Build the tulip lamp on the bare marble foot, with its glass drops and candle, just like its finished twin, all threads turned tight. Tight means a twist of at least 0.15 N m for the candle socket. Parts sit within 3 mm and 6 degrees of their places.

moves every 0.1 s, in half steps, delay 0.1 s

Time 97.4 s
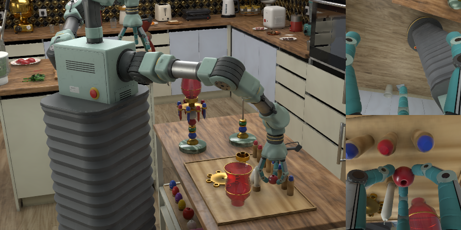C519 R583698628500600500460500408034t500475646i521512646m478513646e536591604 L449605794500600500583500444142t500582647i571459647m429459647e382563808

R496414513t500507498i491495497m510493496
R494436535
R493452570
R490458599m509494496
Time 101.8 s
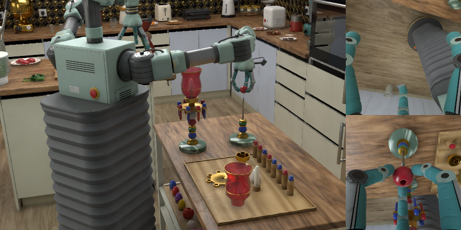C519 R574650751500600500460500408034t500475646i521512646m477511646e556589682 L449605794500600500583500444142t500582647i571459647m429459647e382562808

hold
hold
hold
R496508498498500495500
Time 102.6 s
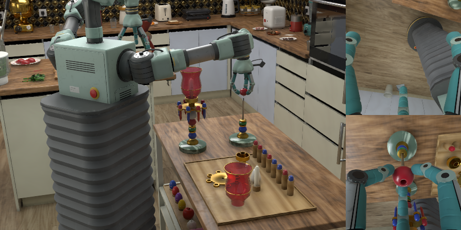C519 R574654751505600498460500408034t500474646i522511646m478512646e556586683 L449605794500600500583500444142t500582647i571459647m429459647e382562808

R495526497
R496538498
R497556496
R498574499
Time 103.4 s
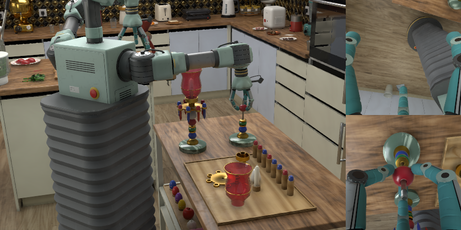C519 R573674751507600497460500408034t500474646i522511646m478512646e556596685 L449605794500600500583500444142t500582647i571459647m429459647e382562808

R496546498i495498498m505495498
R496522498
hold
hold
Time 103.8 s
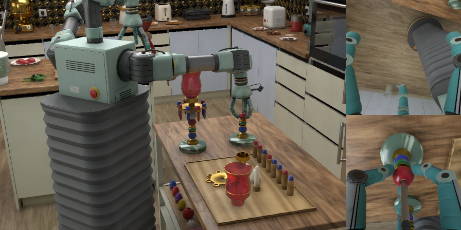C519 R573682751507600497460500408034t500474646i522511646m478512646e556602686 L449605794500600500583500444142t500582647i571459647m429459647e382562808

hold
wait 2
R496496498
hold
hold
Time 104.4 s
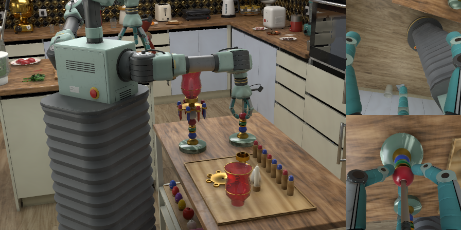C519 R573682751507600498460500408034t500474646i521511646m478512646e556602686 L449605794500600500583500444142t500582647i571459647m429459647e382562808

R496496498498500499500t500503499i497499499m503498499
R496494498t500501500i499500500m501500500
R496490498t500499500i501501500m499501500
R496484498t500497500i503501500m497501500
R496468498t500496500i504502500m496502500
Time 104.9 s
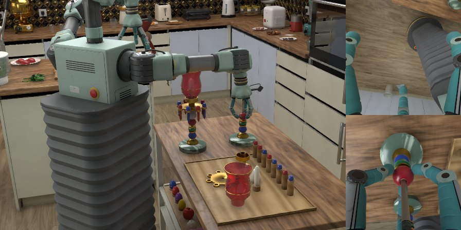C519 R573682751507600497460500408036t500473647i522512646m477512646e556602686 L449605794500600500583500444142t500582647i571459647m429459647e382562808

R497448496t500495500i505503500m495503500
R496416498t500496500i504503500
R497388496i503503500m498502500
R497372492
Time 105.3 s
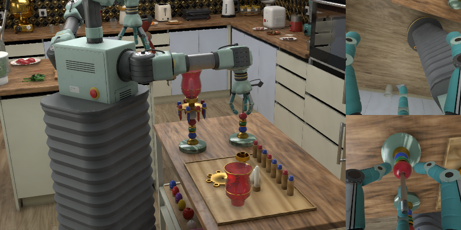C519 R573675751507600497460500408047t500468647i527515646m472515646e556598685 L449605794500600500583500444142t500582647i571459647m429459647e382562808

R496372480502500501500
R495394460
R495422437501500503500m500501500
R496458407
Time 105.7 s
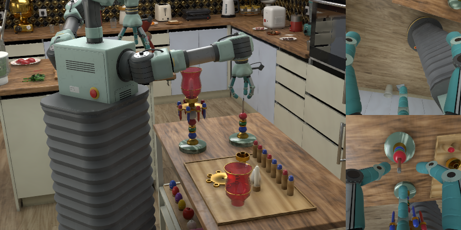C519 R573655748507600498460501408049t500467647i529516646m472516646e556587680 L449605794500600500583500444142t500582647i571459647m429459647e382562808

R496486385
R497512369501500503500
R497530365501500503500
R494542366
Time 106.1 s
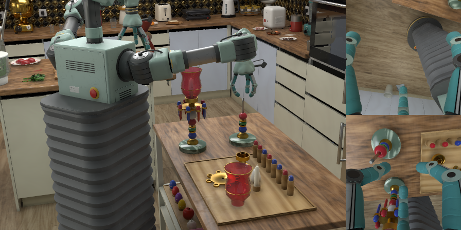C519 R573650731506600498461501408050t500467647i529516646m472517646e557585662 L449605794500600500583500444142t500582647i571459647m429459647e382562808

R495548369501500503500
R494552370
R494556370500500504500
R493560372
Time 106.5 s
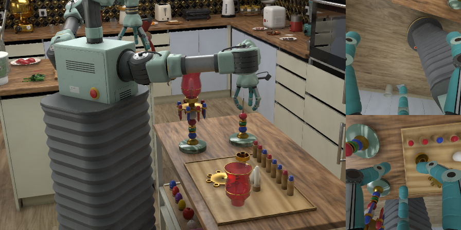C519 R573658709505600499461501408050t500467647i529516646m472517646e555592640 L449605794500600500583500444142t500582647i571459647m429459647e382562808

R495560373
R495562373499500502500
R495562373
R494564375501500503500
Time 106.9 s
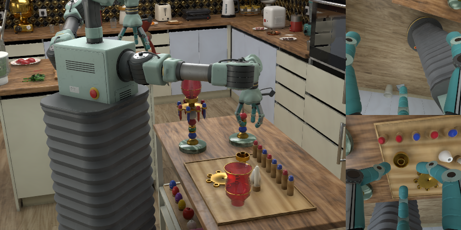C519 R572669687503600499461500408050t500467647i529516646m472517646e548600621 L449605794500600500583500444142t500582647i571459647m429459647e382563808

R496564376e440534418
R495566378501500503500e439534424
R495568382
R494566397501500503500
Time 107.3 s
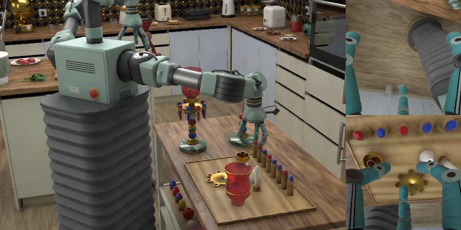C519 R572681666501600500461500408050t500467647i529516646m472517646e537606606 L449605794500600500583500444142t500582647i571459647m429459647e382563808

R495562418
R497554447
R497546474
R497528492
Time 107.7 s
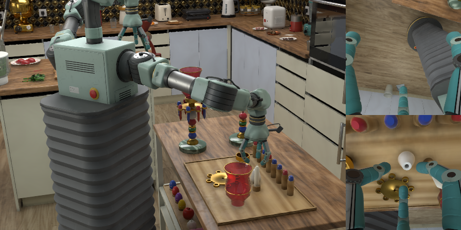C519 R571692651500600500461500408050t500467647i529517646m472517646e530609598 L449605794500600500583500444142t500582647i571459647m429459647e382563808

hold
R497500501
hold
hold
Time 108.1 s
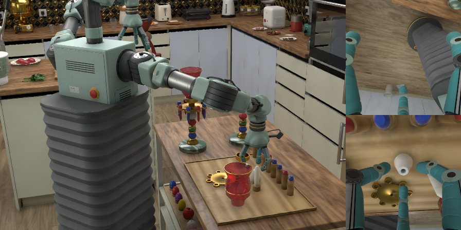C519 R571696650500600500461500408050t500467647i529517646m472517646e531609599 L449605794500600500583500444142t500582647i571459647m429459647e382563808

hold
hold
R499496502
hold
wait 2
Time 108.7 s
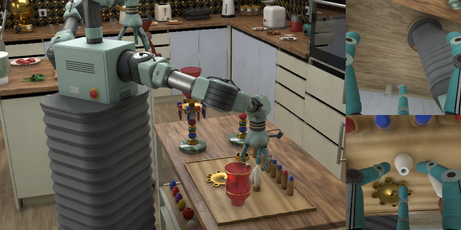C519 R571696650500600500461500408050t500467647i529517646m472517646e531609599 L449605794500600500583500444142t500582647i571459647m429459647e382563808

R498508499e511492510
R498522499e520484519
R496538498e527482527
R496546498e528486529
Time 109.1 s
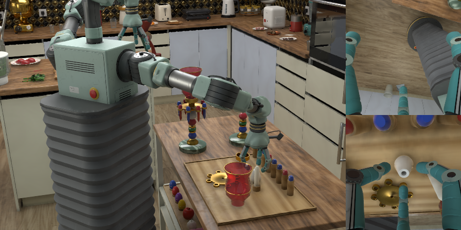C519 R571698650500600500461500408050t500467647i529517646m472517646e532608600 L449605794500600500583500444142t500582647i571459647m429459647e382563808

R496550498e531488533
R498550499e532488535
R496542498e530490535
R496528500
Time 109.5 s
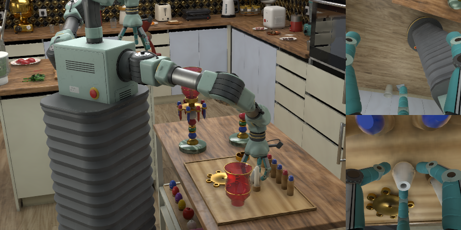C519 R571707650500600500461500408050t500467647i529517646m472517646e537605605 L449605794500600500583500444142t500582647i571459647m429459647e382563808

R496514500
hold
hold
hold
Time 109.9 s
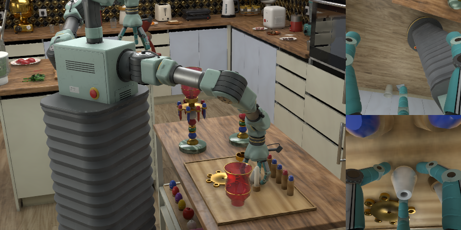C519 R571711650500600500461500408050t500467647i529517646m472517646e539605608 L449605794500600500583500444142t500582647i571459647m429459647e382563808

R498496499t500504500i497498500m503498500
Rt500512500i490494500m510494500
Rt500512500i490494500m510494500
Rt500502499i498499499m502499499
Rt500502498i496498497m505496497
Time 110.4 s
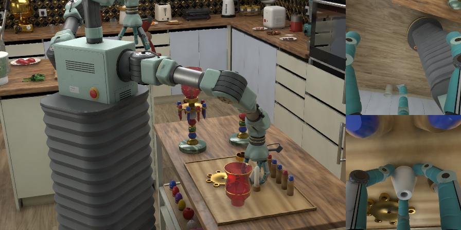C519 R571711650500600500461500408036t500475647i523513647m477514647e539605608 L449605794500600500583500444142t500582647i571459647m429459647e382563808

Rt500506496i491495495m509494495
Rt500508497m510493496
Rm510494496
hold
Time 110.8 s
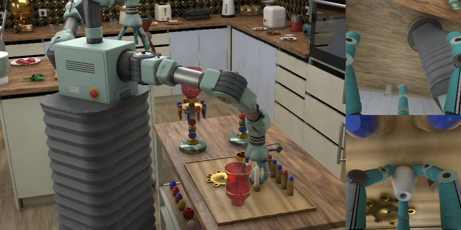C519 R571711650500600500461500408034t500475646i522512645m478513646e539605608 L449605794500600500583500444142t500582647i571459647m429459647e382563808

hold
R496486500t500506498
R496476498
R498456499e490488484
R499438502e484488479
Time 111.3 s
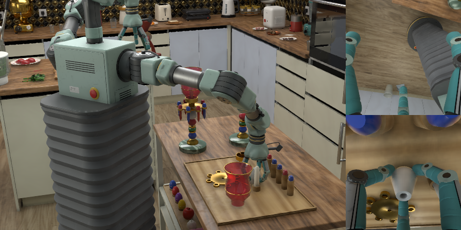C519 R571708650500600500461500408034t500475646i522512645m478513646e538604606 L449605794500600500583500444142t500582647i571459647m429459647e382563808

R498418519
R499406539
R499400566
R498402586
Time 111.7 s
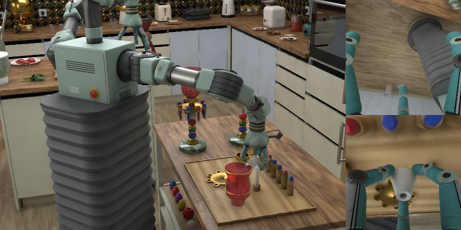C519 R571696654500600500461500408034t500475646i522512645m478513646e535602603 L449605794500600500583500444142t500582647i571459647m429459647e382563808

R499406602
R500412609
R500418614
R500422615
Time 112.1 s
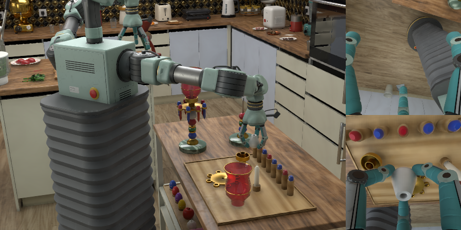C519 R572681670500600500461500408034t500475646i522512645m478513646e540601608 L449605794500600500583500444142t500582647i571459647m429459647e382563808

R499424617i492497498m509493496
R498428619
R499430622
R499432622e546478611 Le504500500
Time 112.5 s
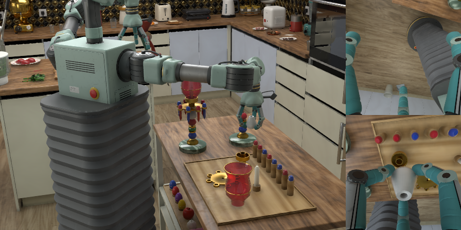C519 R572668690500600500461500408034t500475646i522512646m478513646e548601622 L449605794500600500583500444142t500582647i571459647m429459647e382563808

R501434623
R501436623
R500440624
R497442625
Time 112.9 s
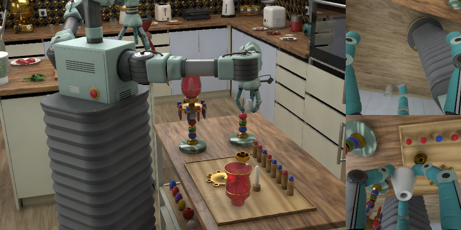C519 R573658711500600500461500408034t500475646i522512646m477513646e555597640 L449605794500600500583500444142t500582647i571459647m429459647e382562808

R498444628
R498448628
R499456626
R499464622
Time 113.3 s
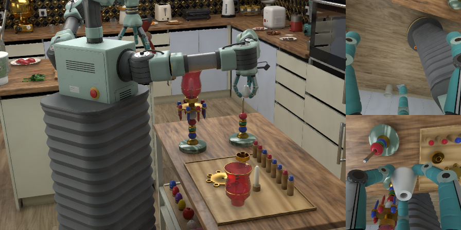C519 R573649733500600500461500408034t500475646i522512646m477513646e558592661 L449605794500600500583500444142t500582647i571459647m429459647e382562808

R498478601
R497496574
R498516541
R498526517
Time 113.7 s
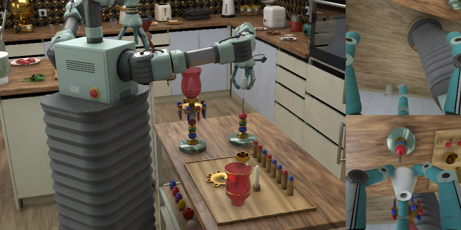C519 R574647750500600500461500408034t500475646i522512646m477513646e557589680 L449605795500600500583500444142t500582647i571459647m429459647e382562808

R497522501
hold
hold
hold
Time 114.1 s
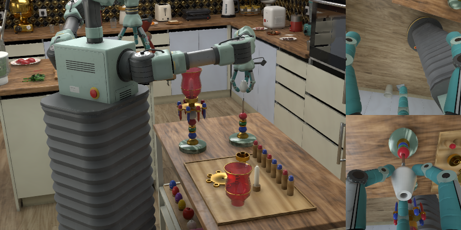C519 R574650751500600500461500408034t500475646i522512646m477513646e556592682 L449605794500600500583500444142t500582647i571459647m429459647e382562808

hold
hold
hold
R495496497
hold
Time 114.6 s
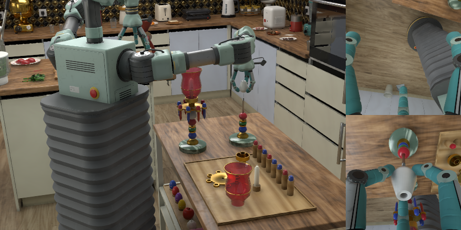C519 R574651751500600500461500408034t500475646i522512646m477513646e556592682 L449605794500600500583500444142t500582647i571459647m429459647e382562808

hold
hold
R498512499498502499500
R498526499496502498500
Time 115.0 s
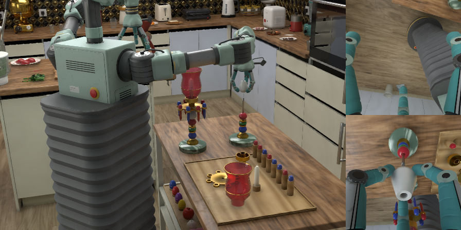C519 R574651751500600500461500408034t500475646i522512646m477513646e556592682 L449605794500600500583500444142t500582647i571459647m429459647e382562808

R498536499
R498532499497500496500
R498528499
R498528499
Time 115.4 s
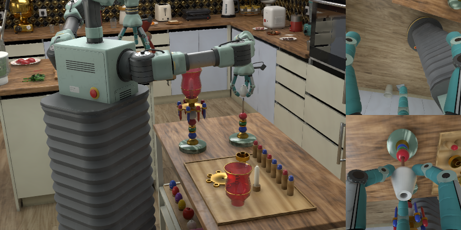C519 R574656751501600498460499408034t500475646i522512646m477513646e556594683 L449605794500600500583500444142t500582647i571459647m429459647e382562808

R496540498
R499556497
R499572497
R499576497
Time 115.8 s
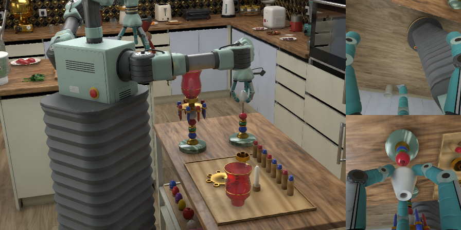C519 R574664751502600498460499408034t500475646i521512646m477512646e556598683 L449605794500600500583500444142t500582647i571459647m429459647e382562808

R499564497
R499544497i493495497
R499522497
hold
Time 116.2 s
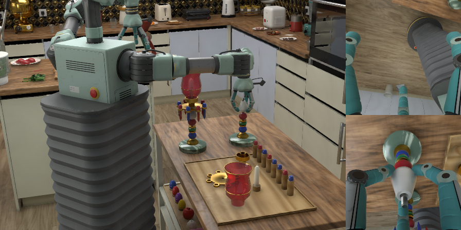C519 R574675751501600498460499408034t500475646i521512646m477512646e556604684 L449605794500600500583500444142t500582647i571459647m429459647e382562808

hold
hold
Rt500495500i503502500m497502500
Rt500492502m496502500
Rt500492502
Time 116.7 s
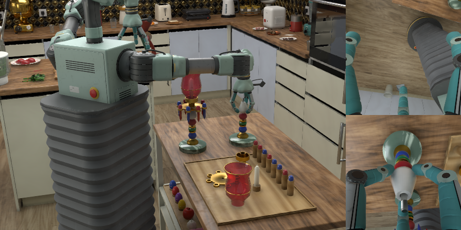C519 R574676751502600498460499408038t500473646i522513646m475513646e556605684 L449605794500600500583500444142t500582647i571459647m429459647e382562808

Rt500492501i504502500m496502500
R496496500t500491501i504502500m495503500
Rt500491501i505503501m495503501
Rt500491501i505503501m495504501
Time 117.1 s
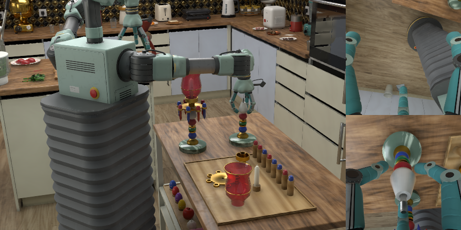C519 R574676751502600498460499408055t500460648i527515646m470516646e556605684 L449605794500600500583500444142t500582647i571459647m429459647e382562808

Rt500491500i505503501m495504501
Rt500491500i505503500m495503500
Rt500491500i505503500m496503500
Rt500491500i505503500m496503500
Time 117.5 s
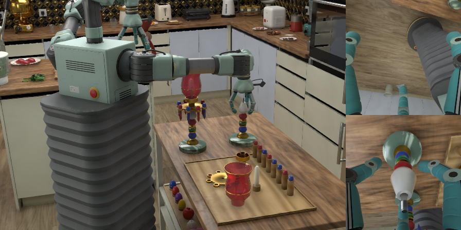C519 R574676751502600498460499408069t500450648i533518647m465520647e556605684 L449605794500600500583500444142t500582647i571459647m429459647e382562808

Rt500491499i505503500m496503500
Rt500491499i505503500m495503500
R496494498t500491499i505503500
R496476498t500492499i505503500
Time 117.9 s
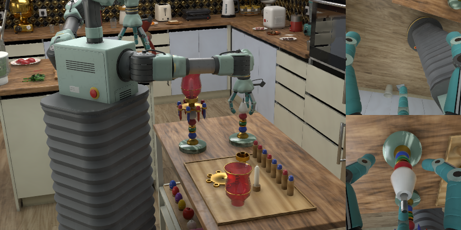C519 R574676751502600498460499408085t500439648i538522647m460523647e556605684 L449605794500600500583500444142t500582647i571459647m429459647e382562808

R496456498t500494499
R497436496t500495500
R497430492
R500440473500504500500t500497500m499500500
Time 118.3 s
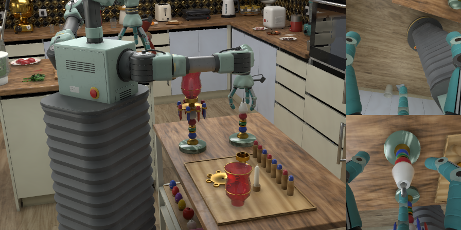C519 R574669751502600498460499408094t500431647i542524647m459524647e556602684 L449605794500600500583500444142t500582647i571459647m429459647e382562808

R503458448500508500500t500496500
R503480412500512500500
R500496385502516501500t500496500
R494508366502518501500
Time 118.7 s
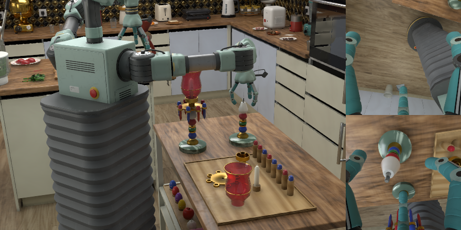C519 R575663742502600498456499410098t500427647i542524647m458524647e558598676 L449605794500600500583500444142t500582647i571459647m429459647e382562808

R488514361502518501500
R479520361499518502500
R472524366499518502500
R464528369499520502500
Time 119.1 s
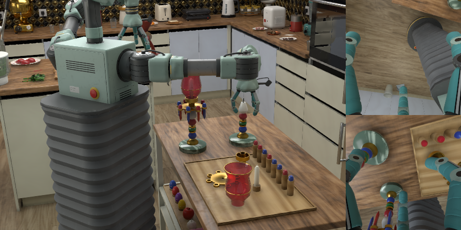C519 R573666718501600499446500416099t500425647i542524647m458524647e558600653 L449605794500600500583500444142t500582647i571459647m429459647e382562808

R458532371500520500500
R453534373500520500500
R449536375500518500500
R444540377502518501500
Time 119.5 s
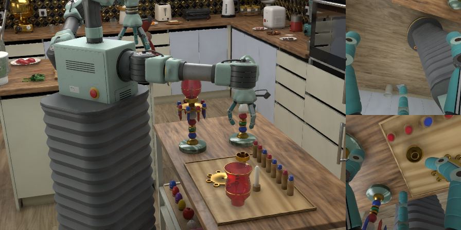C519 R566672697501600499437500422099t500425647i542524647m458524647e553601631 L449605794500600500583500444142t500582647i571459647m429459647e382562808

R440542382502518501500
R433546385500518500500
R429550390499518502500e440494413 Le504500500
R424554394499518502500
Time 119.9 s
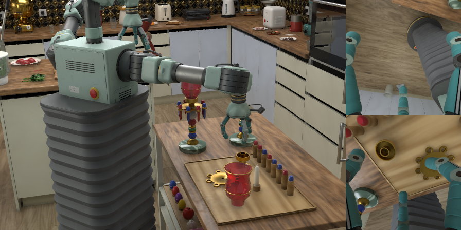C519 R556679677501600500429501429099t500425647i542524647m458524647e543600612 L449605794500600500583500444142t500582647i571459647m429459647e382562808

R421560402501518503500
R419566410502518501500
R424574419500518500500
R438578439500516500500e480506481 Le504502500
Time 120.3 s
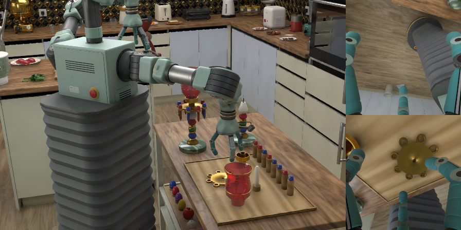C519 R544690660500600500422500437099t500425647i542524647m458524647e532599600 L449605794500600500583500444142t500582647i571459647m429459647e382562808

R455578460500514500500
R476568480
R488552492e531506528
R496530498
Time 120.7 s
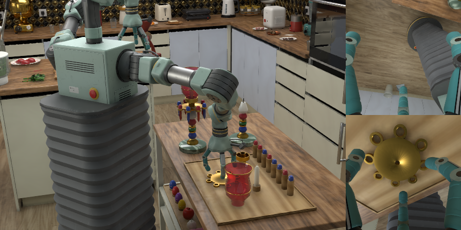C519 R537703653500600500418500443099t500425647i542524647m458524647e531600598 L449605794500600500583500444142t500582647i571459647m429459647e382563808

hold
hold
hold
R496510498
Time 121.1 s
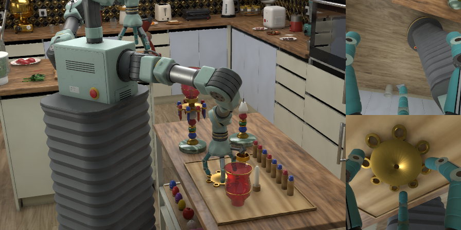C519 R537706653500600500418500443099t500425647i542524647m458524647e533600601 L449605794500600500583500444142t500582647i571459647m429459647e382563808

R498522499e524502523
R500530500e529502532
R500526500e526502528
hold
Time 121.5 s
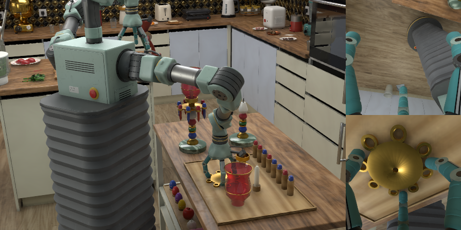C519 R537710653500600500418500443099t500425647i542524647m458524647e536601603 L449605794500600500583500444142t500582647i571459647m429459647e382563808

hold
R496502498t500500499
Ri499500500
hold
